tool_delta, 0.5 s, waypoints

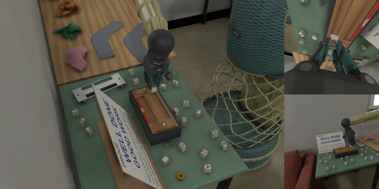R 24 699 785, -12 95 28, -93 0 -38, 19. Camera 822, -2 70 71, 100 2 0

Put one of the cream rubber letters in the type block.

R502498504501500502482
